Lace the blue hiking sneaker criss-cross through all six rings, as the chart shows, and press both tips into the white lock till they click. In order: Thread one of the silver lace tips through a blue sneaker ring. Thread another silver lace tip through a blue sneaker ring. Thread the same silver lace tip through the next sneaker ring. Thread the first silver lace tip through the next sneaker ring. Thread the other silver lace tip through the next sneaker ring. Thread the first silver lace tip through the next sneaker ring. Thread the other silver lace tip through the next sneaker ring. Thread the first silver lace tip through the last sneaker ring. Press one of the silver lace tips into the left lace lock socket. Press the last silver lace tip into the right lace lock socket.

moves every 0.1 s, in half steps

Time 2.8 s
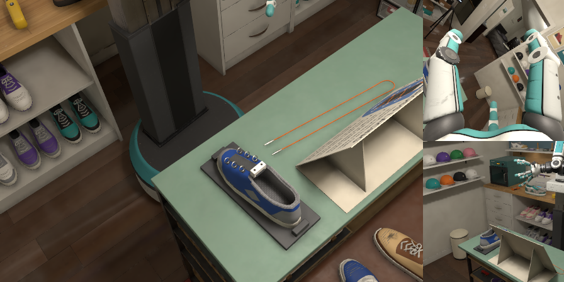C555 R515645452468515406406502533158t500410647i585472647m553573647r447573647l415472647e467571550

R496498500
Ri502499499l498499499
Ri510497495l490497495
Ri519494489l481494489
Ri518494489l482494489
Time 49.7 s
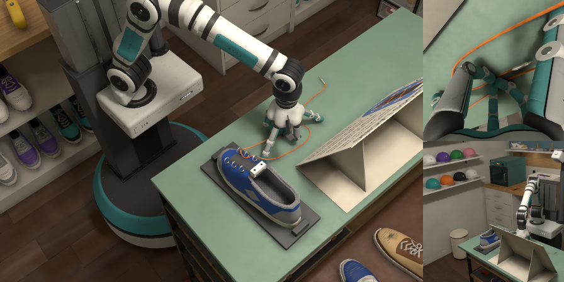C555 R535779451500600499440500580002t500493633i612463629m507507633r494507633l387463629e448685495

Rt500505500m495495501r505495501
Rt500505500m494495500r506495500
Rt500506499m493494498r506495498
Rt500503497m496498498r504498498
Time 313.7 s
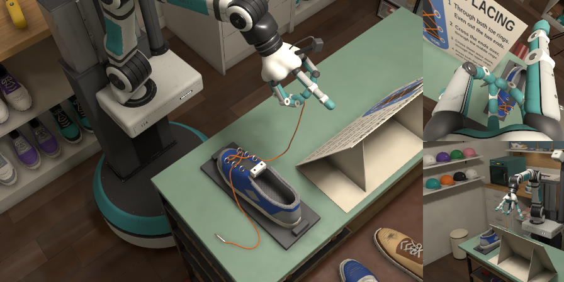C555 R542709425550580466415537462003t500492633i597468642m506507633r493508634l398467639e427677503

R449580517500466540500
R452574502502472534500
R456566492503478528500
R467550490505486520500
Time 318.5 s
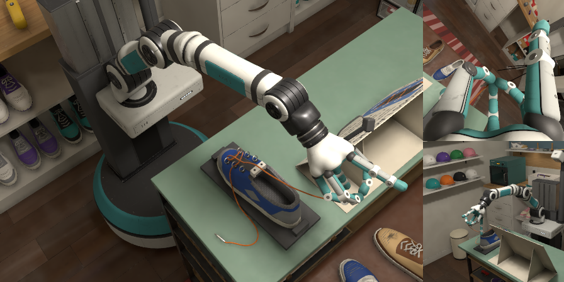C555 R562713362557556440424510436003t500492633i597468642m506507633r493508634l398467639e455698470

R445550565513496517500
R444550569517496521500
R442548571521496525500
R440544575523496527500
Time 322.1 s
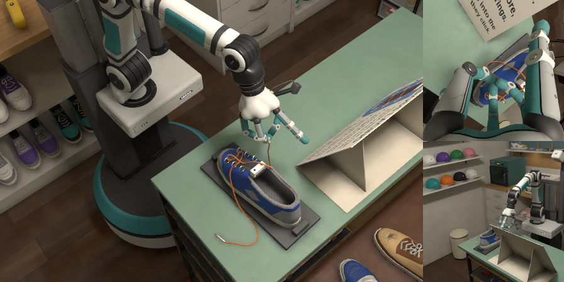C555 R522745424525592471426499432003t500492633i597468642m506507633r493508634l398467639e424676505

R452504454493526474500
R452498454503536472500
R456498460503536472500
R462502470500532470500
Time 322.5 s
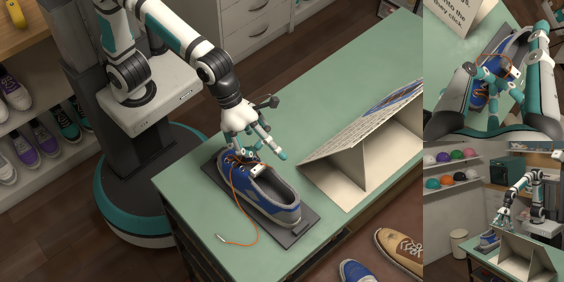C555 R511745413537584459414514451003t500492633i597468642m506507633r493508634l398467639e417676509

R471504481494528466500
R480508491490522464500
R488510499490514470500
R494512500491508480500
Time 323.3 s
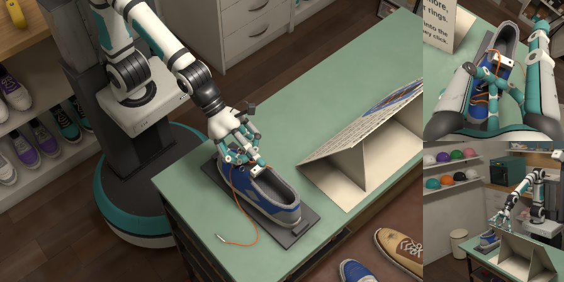C555 R508749410550567446414537466003t500492633i597468642m506507633r493508634l398467639e411676516

hold
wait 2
R496502502
R496504506502500500500
R496506508506502500500
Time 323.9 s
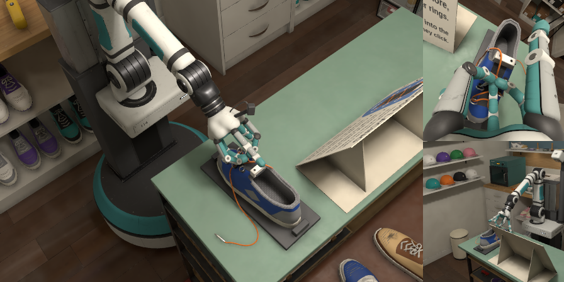C555 R507750411550568446413537466003t500492633i597468642m506507633r493508634l398467639e410676516

R496508508508500500500
R498510508508492500500
R500508506506486500500
R500506504506488504500
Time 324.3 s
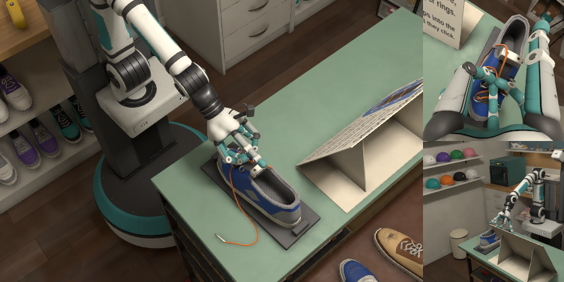C555 R508752413553571453416539463003t500492633i597468642m506507633r493508634l398467639e411676516

R498504504506494508500
R498504502508500508500
R498502502508504506500
Rt500503498i505498496r503497498l499500499
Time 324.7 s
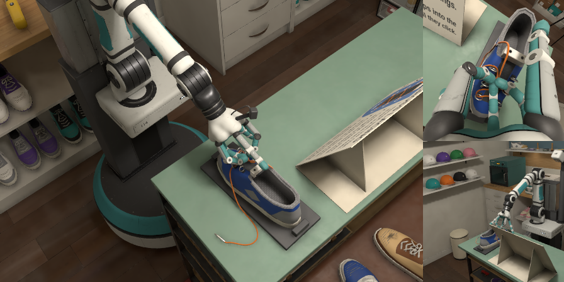C555 R508753414549576457414536465003t500492633i597468642m506507633r494508634l398467639e412676514

Ri507498495l498499498
R500500500r502497497
hold
Rt500504497r502496497
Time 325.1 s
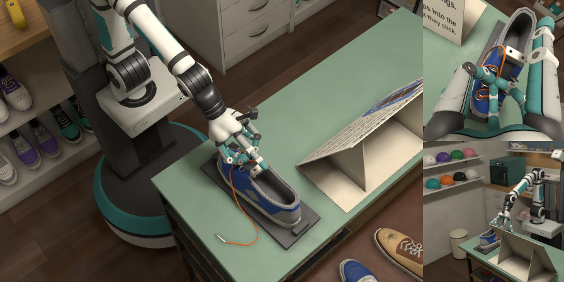C555 R508753414549576457414536465003t500492633i601467639m507507633r494509634l400467640e413676514

Ri502499498m496497497r503496497l497499498
Ri501500499
hold
Ri504499497l499500499
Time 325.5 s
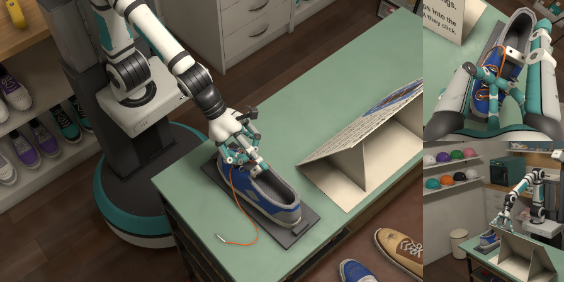C555 R508753414549576457414536465003t500492633i599468641m507507633r494509634l398466638e413676514

Rt500502497i504498497m497499497r501497497l497499498
Rt500497499i510497492m500502498r499500498l495499496
Rt500494500m501504499r498502499l492498494
Ri507498495m501504500r497503500l493498494
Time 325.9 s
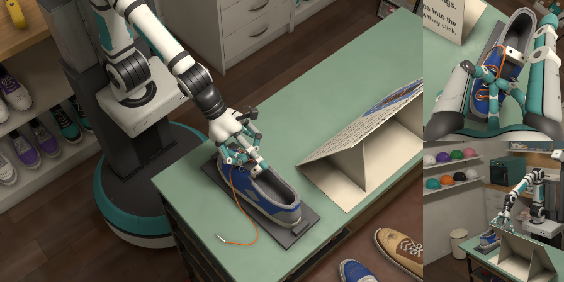C555 R508753414549576457414536465008t500488632i605466636m508509632r494509632l392465634e413676514

Rl494498494
Ri504498497r497503501
R496496500i506498495m500501500
R496494502r497502501
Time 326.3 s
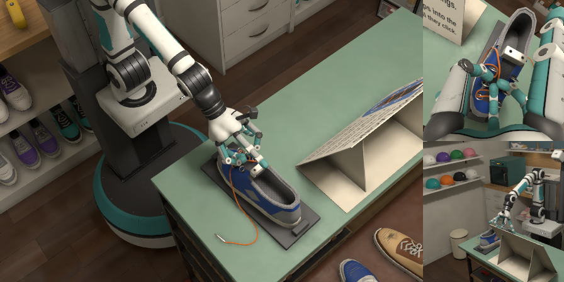C555 R507752414549576457414536465013t500486633i610464632m508511633r492512632l391465633e412676514

R494490504
R492486506r500500501l496499496
R490480507r501499500
R490478509
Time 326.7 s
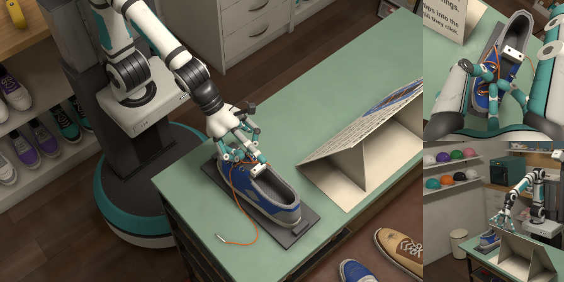C555 R506749415549576457414536465013t500486633i612464630m508512633r491512633l392465633e411676516

R494484504
hold
R498498500
hold
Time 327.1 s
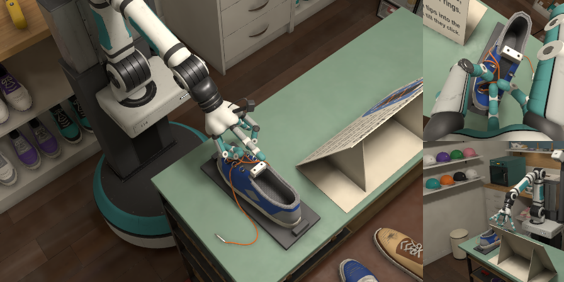C555 R506748416549576457414536465013t500486633i613464629m508512633r491512633l392465633e410676517

hold
hold
hold
hold
R500500498
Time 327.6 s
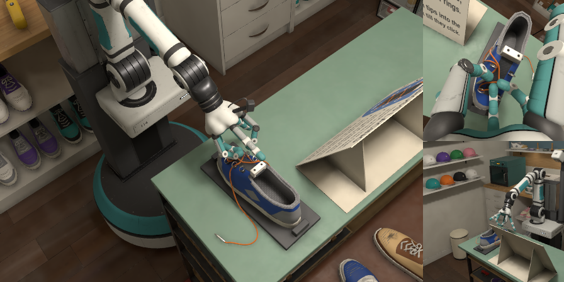C555 R506748416549576457414536465013t500486633i613464629m508512633r491512633l392465633e410676517

hold
hold
hold
R496494504497494510500
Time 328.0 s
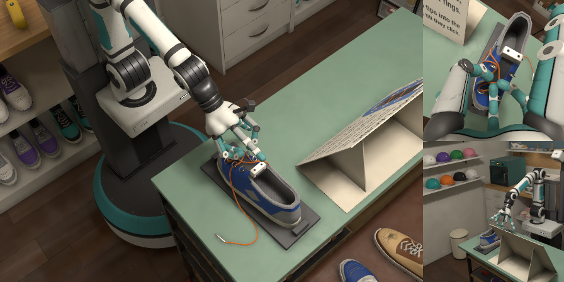C555 R506748416548576457413535464013t500486633i613464629m508512633r491512633l392465633e410676517

R497488510491486520500
R497480514486476533500
R497474520482466543500
R497472524483460551500
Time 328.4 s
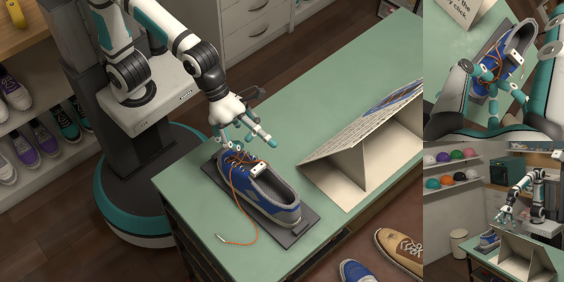C555 R505745419538582457416511447013t500486633i613464629m508512633r491512633l392465633e410676516

R497470524485456557500
R497470522487452557500
R499476522489448555500
R501486518487442551500
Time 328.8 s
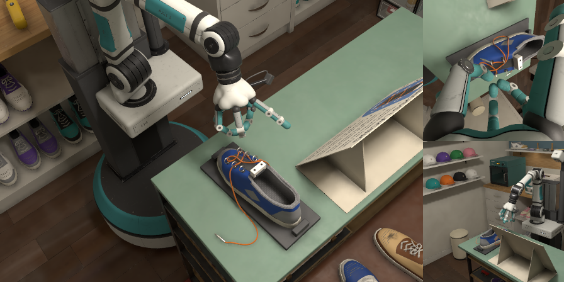C555 R505738425515589457451469419013t500486633i613464629m508512633r491512633l392465633e413676512

R503496514486436547500
R503502510486432547500
R504506508487426549500
R506508508487424551500
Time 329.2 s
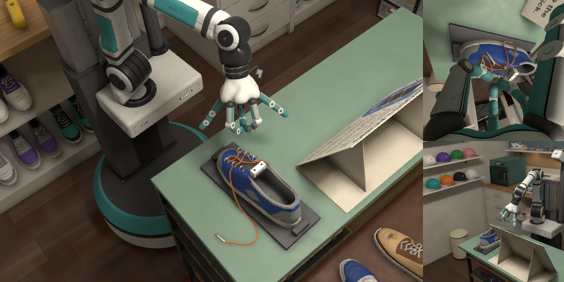C555 R506739427506588453514452413013t500486633i613464629m508512633r491512633l392465633e416676511

R505508510489426553500
R505506510491428551500
R504506506493432550500
R504510500495436552500
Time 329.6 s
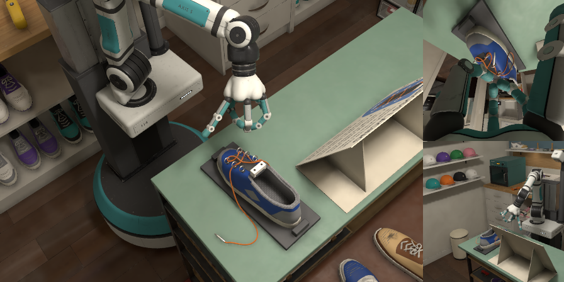C555 R507741428499586448567462436013t500486633i613464629m508512633r491512633l392465633e419676509

R508516494499438556500
R509522486503444560500
R511526479507450560500
R511526475509458558500
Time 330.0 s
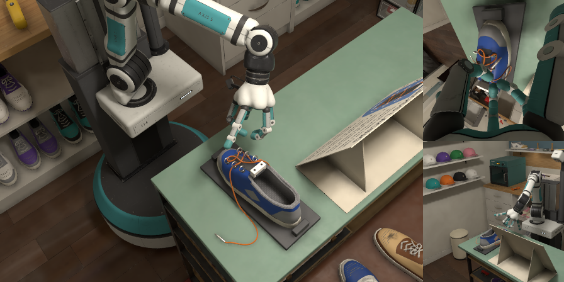C555 R509746425482583447597507477013t500486633i613464629m508512633r491512633l392465633e429677504

R509522478511464552500
R505518484510472540500
R503510488505482526500
R500502494503490512500
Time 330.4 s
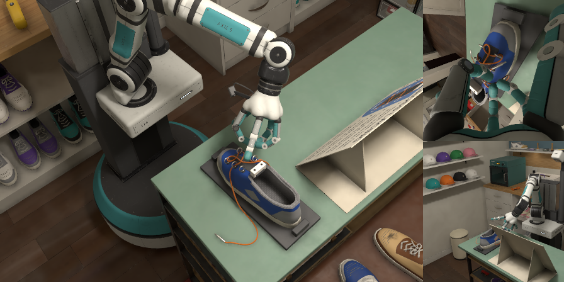C555 R511750421470579447594534496013t500486633i613464629m508512633r491512633l392465633e440680499

hold
R496498500500500500500
hold
hold
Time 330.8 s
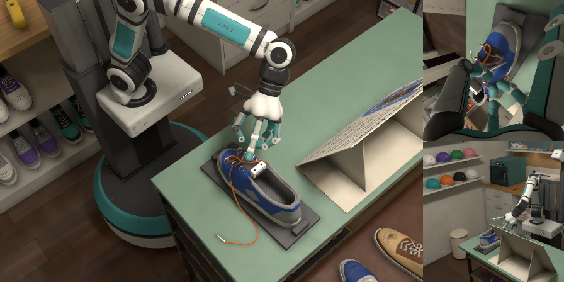C555 R511750421469579448594534497013t500486633i613464629m508512633r491512633l392465633e440680499

R494508504494500500500
R488518507490498501500
R486524507488496501500
R484528503488496501500
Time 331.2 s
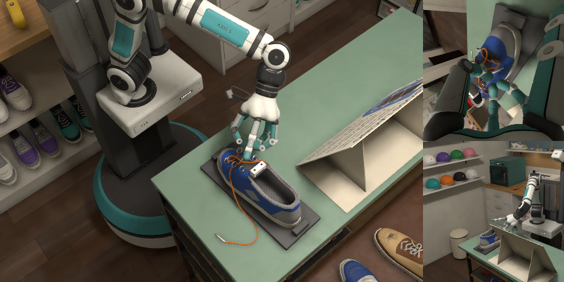C555 R509754422470575441594535496013t500486633i613464629m508512633r491512633l392465633e439680500

R486526497492496500500
R489520491496498498500
R491512490
R494506494
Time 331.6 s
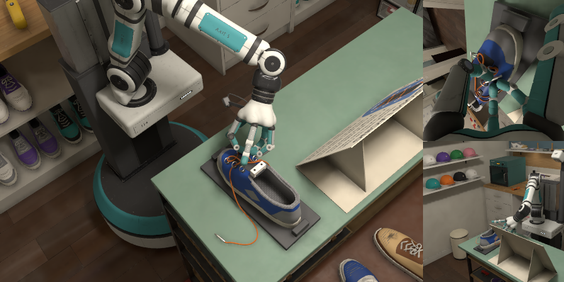C555 R507758421471573439594534496013t500486633i613464629m508512633r491512633l392465633e438680501

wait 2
Rt500502500m499498500r501499500l496498496
Rt500505500m497496500r503496500
Rt500505500
Rt500505500m497496500r503496500
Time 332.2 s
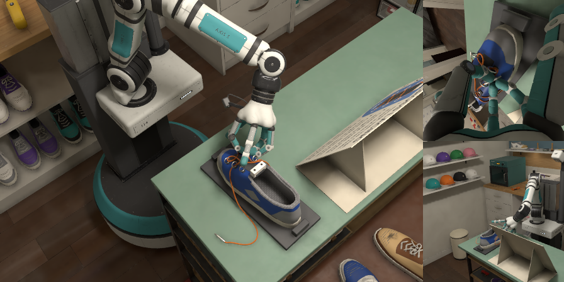C555 R507759421471573439594534496006t500490633i613464629m507509633r493509633l391464632e438680500

Rt500501500m499499500r504496500
Rr504495501
Rt500501499m498498498r503498499
Rt500504497i499500501m497497497r502498497l498499498
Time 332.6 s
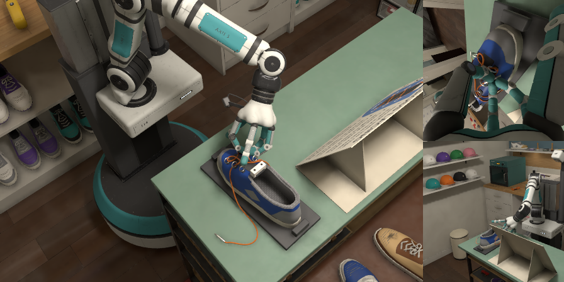C555 R507758421471573439594534497004t500490634i613464629m507508634r494506635l390464632e438680500

Rt500506496i495501504m496496496r503498495l501500501
Ri494502505l504501503
Ri494502505l505502504
Ri494502505r503497497l505502504
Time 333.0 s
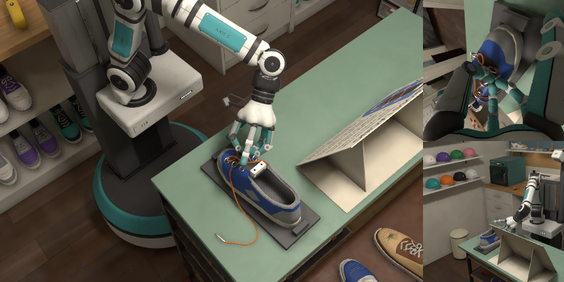C555 R507759421471573439594534496004t500491633i607465634m507509634r494507633l394465635e438680500

Ri494502505l506502504
Ri494502504l506502504
R498498500504504500500
R498498502508508498500i496501502l505502503
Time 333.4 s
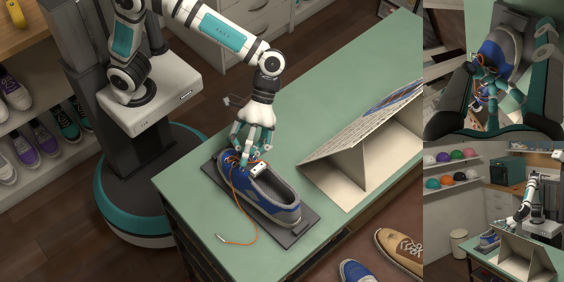C555 R507758421470574440594534496004t500491633i600468639m507509634r494507633l400467640e438680500

R498496506514512495500i495502503l505502503
R496494508518516493500i494502503
R497496510518518491500l503501502
R499496510518516491500
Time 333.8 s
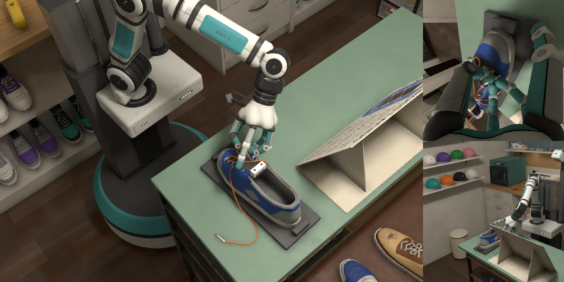C555 R507758423468582452595530489004t500491633i594470642m507509634r494507634l405469642e440680498

R499498510514512493500
R498498506506508494500
hold
hold
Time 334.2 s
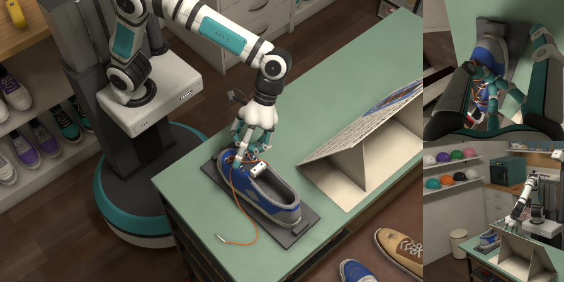C555 R507758424469586460595527484004t500491633i593470643m507509634r494507634l406470643e440681498

R496500500502500500500
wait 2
R498498500
hold
R496498502
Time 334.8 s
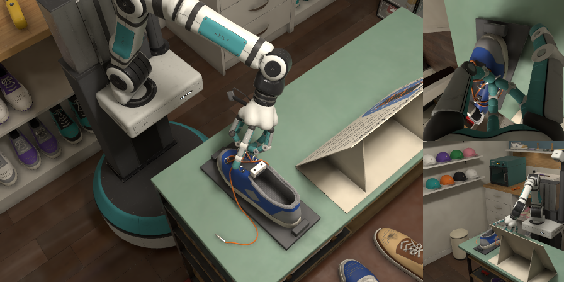C555 R507758424469586460595527485004t500491633i593470643m507509634r494507634l406470643e440681497

R496500504
R494502508
R493504512500502498500
R491502514
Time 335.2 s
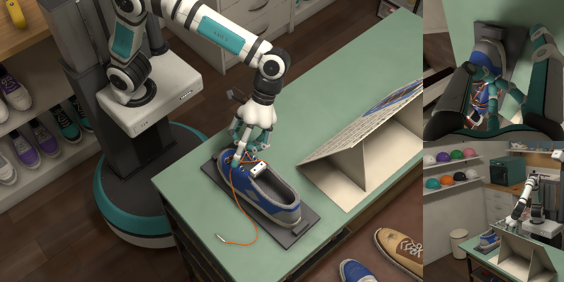C555 R506759426469586461595527484004t500491633i593470643m507509634r494507634l406470643e439680498

R491502514
R493504516504502494500
R497502520505506488500
R499500526507508482500
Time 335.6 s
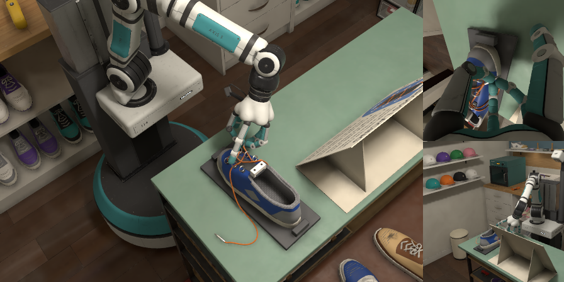C555 R506760431473589464596521482004t500491633i593470643m507509634r494507634l406470643e436679500

R506498532509508474500
R512492539512508465500
R520486545514508461500
R525482549514508459500
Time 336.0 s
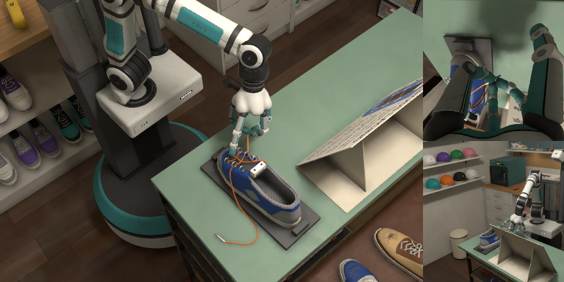C555 R511759440496596473597497476004t500491633i593470643m507509634r494507634l406470643e427677505

R529480551514508457500
R531480550516506459500
R533480552516506463500
R539482556513504471500
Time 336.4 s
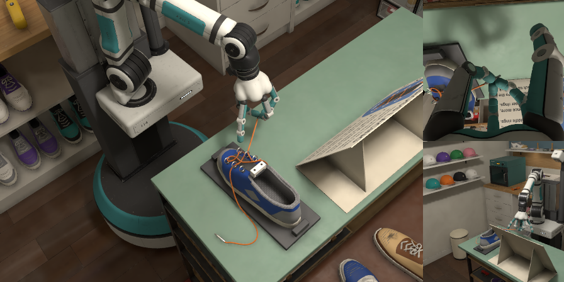C555 R519755452523596482591473470004t500491633i593470643m507509634r494507634l406470643e417676510

R547486558511502479500
R555488561509502486500
R562490567508502492500
R562490567506502494500
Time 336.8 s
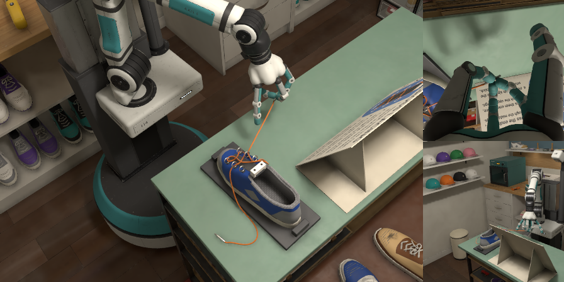C555 R532753467531594487588467466004t500491633i593470643m507509634r494507634l406470643e418676510

R559488563506502492500
R557490561508500492500
R557490561508500494500
R557490563506502494500
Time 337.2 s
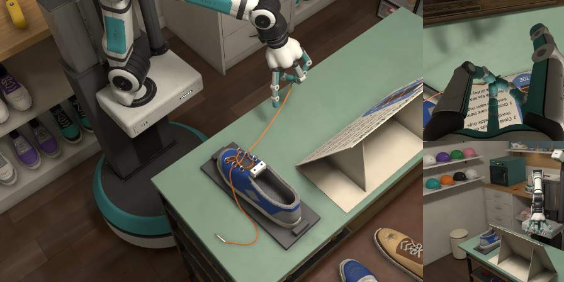C555 R546751481535593491586464463004t500491633i593470643m507509634r494507634l406470643e425676509

R557488563506502492500
R557488563508500492500
R555490561508500494500
R541492548
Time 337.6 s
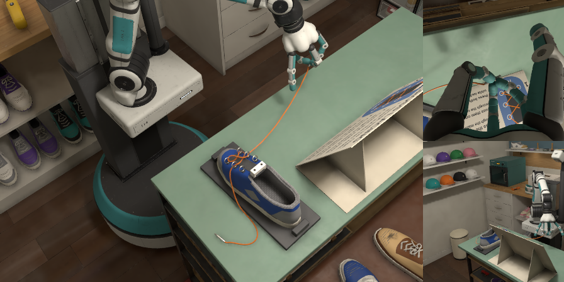C555 R559749494539592495584462461004t500491633i593470643m507509634r494507634l406470643e433678509

R524494529502500496500
R509496512502500496500
R500496504
hold
hold
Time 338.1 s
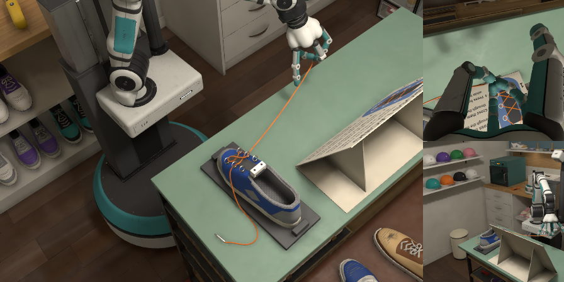C555 R562748497541591495583461461004t500491633i593470643m507509634r494507634l406470643e435678510

hold
hold
R493510490502504504500
R487524481505510512500
R480542471507516520500
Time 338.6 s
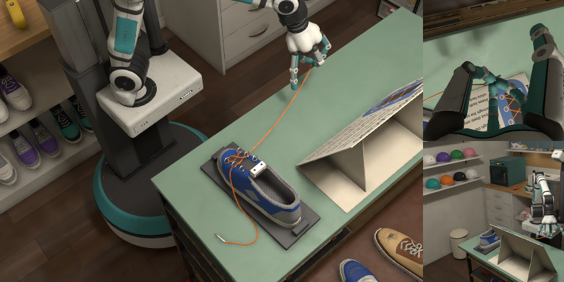C555 R560751495537593496583465457004t500491633i593470643m507509634r494507634l406470643e437678509

R476556461509520528500
R472566455510524532500
R469570452508526534500
R470564456506524530500
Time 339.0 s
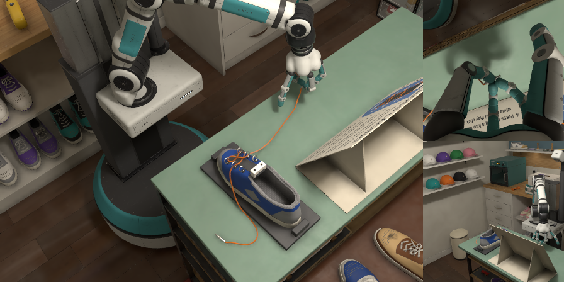C555 R554766486514599498580488441004t500491633i593470643m507509634r494507634l406470643e447682506

R472556461503520524500
R476540469503512516500
R481530477502506508500
R483522483500502504500
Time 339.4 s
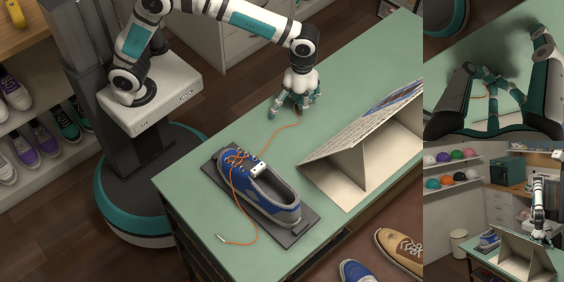C555 R548777478500600500574500432004t500491633i593470643m507509634r494507634l406470643e453685502

R485516485
R489512489
R492512492
hold
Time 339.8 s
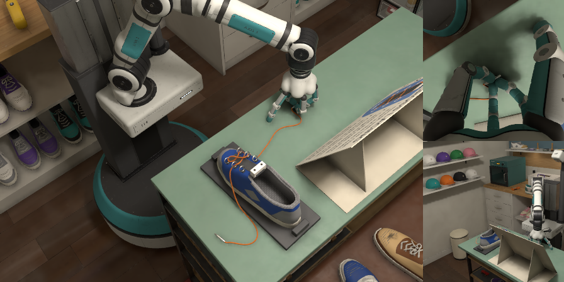C555 R547778476499600499574500432004t500491633i597469640m507509634r494507634l406469643e453685501

hold
hold
Rt500502498i498500501m498498498r502498498
Rt500500501i499500500m500499500r500499500l501500500
Rt500499500i499500500m500501500r500501500l501500500
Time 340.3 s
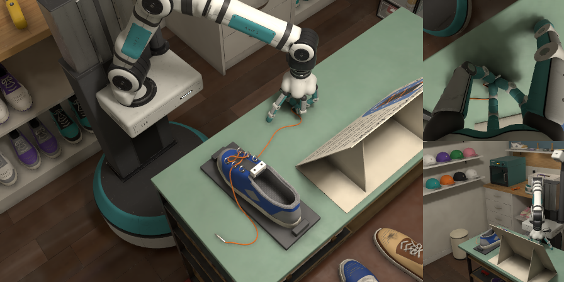C555 R547778476499600499574500432004t500491633i598468640m507509634r494507634l406469643e453685501

R496508498i499500501m501501500r499501500l500501500
Rt500499499l501501501
Rt500498500m501502500r499502500
Rt500495500i499500501m503504500r497505500l500501501
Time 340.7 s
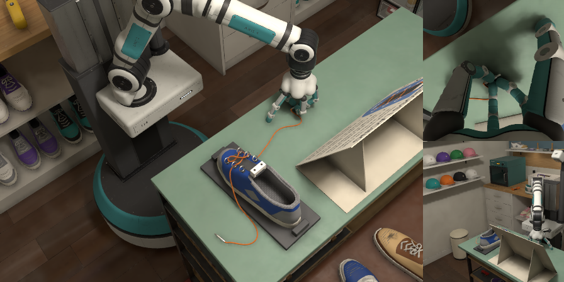C555 R547778476499600499574500432007t500489633i599468639m508510634r493508634l406468642e453685501

Rt500493500i504498497m503505499r497506499l494500497
Ri506498496m502503499l492499496
Ri511496492m500501499l482496487
Ri511496491l485496487
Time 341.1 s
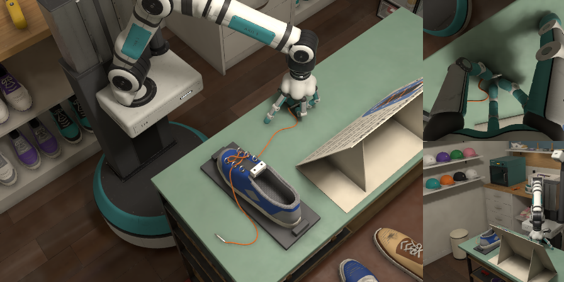C555 R547779476499600499574500432018t500483633i604466636m511514633r490513633l398467639e453685501

Ri510496491l487497488
R496492500i504499496l495498495
R496482500500502498500i501500500l498499498
R489466491496508496500l499499499
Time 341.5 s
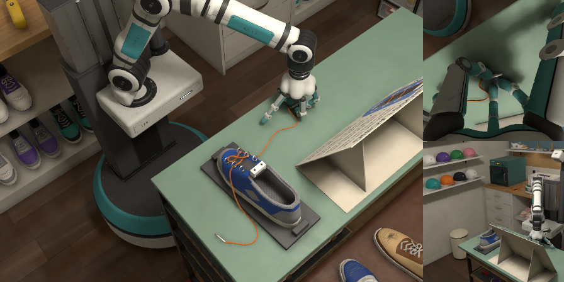C555 R546778476500600499573500432019t500482633i614463628m510514633r490514633l387464630e452685501

R477444475492516492500
R464426460489524487500l499499499
R453420448487532485500
R447418443487538483500
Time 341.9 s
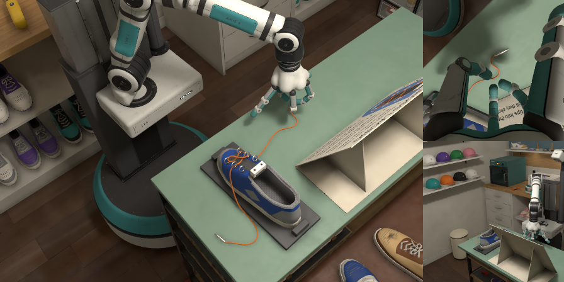C555 R540763467508599491560488421019t500482633i612464630m510514633r490514633l387463629e440680504

R443416437487540479500
R438422427489542479500
R436436417495546482500
R433452405499550484500
